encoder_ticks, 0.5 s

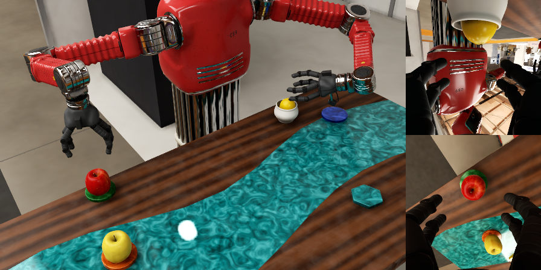R joints 111 111 -89 116 92 -106 -55, 276 -585 176, 0 0 -100, 49 87 -1, 95, tips 19 -56 146, 18 56 147, -18 56 147, -18 -56 147. L joints 81 53 -92 98 -26 92 -14, 341 158 141, -76 -60 -24, 62 -78 -2, 82, tips 18 49 147, 18 -49 147, -18 -48 147, -18 48 147. Torso joints 337. Camera 1339 -845 955, -69 42 -59, 55 83 -5
3316,3307,1040,3370,3092,847,1426,95,19,-56,146,18,56,147,-18,56,147,-18,-56,147,2970,2652,999,3158,1747,3098,1894,82,18,49,147,18,-49,147,-18,-48,147,-18,48,147,337

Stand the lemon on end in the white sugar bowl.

3317,3307,1041,3370,3092,846,1426,96,19,-56,146,18,56,147,-18,56,147,-18,-56,147,3063,2708,1028,3212,1824,3140,1980,95,18,55,147,18,-56,147,-18,-55,147,-18,55,147,336
